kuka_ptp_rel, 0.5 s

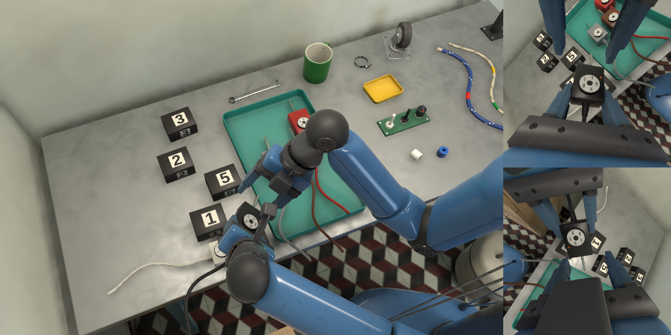R joints 47 3 133 22 -109 -81, 406 -446 217, 53 -4 -85, 61 -68 42, 67. L joints -49 54 39 33 -73 78, 459 -395 188, -17 -60 -78, -59 70 -40, 55. Torso joints 703. Camera 555 -101 1033, -17 -44 -88, -93 37 0

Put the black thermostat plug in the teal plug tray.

R: PTP_REL {A1 -0.06, A2 -0.04, A3 0.14, A4 0.00, A5 -0.07, A6 0.09}
L: PTP_REL {A1 -0.29, A2 1.94, A3 -3.28, A4 1.40, A5 2.17, A6 -0.23}
L: GRIP(44.9)
